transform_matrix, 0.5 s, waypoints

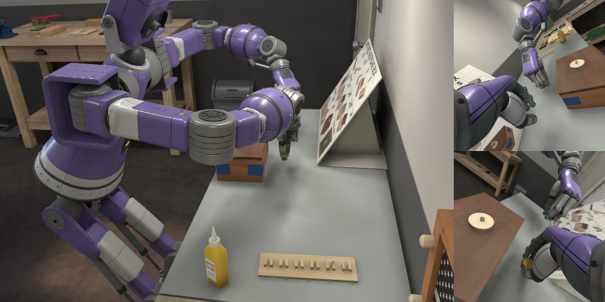R 484 88 916, -1 0 -100, 1 100 0, 18, tips 15 29 124, 25 60 126, 7 62 125, -10 42 57. L 477 239 973, 8 -15 -99, -49 85 -17, 14, tips 15 -32 125, 24 -61 125, 7 -61 125, -10 -40 66. Base. Camera 587 -1032 1507, -21 86 -46, 98 21 -6
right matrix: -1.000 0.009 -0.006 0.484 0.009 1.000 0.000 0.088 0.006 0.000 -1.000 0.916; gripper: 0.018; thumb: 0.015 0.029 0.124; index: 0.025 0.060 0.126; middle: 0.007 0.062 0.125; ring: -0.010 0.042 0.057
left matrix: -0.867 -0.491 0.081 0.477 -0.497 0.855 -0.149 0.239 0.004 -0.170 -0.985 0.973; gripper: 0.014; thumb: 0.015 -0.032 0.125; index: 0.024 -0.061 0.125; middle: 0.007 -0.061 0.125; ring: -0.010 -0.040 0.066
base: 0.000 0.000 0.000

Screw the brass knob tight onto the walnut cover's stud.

right matrix: -1.000 0.009 -0.005 0.484 0.009 1.000 -0.001 0.088 0.005 -0.001 -1.000 0.994; gripper: 0.003; thumb: 0.017 0.045 0.119; index: 0.023 0.051 0.123; middle: 0.006 0.053 0.121
left matrix: -0.867 -0.491 0.081 0.477 -0.497 0.855 -0.150 0.239 0.004 -0.170 -0.985 0.973; thumb: 0.015 -0.033 0.125
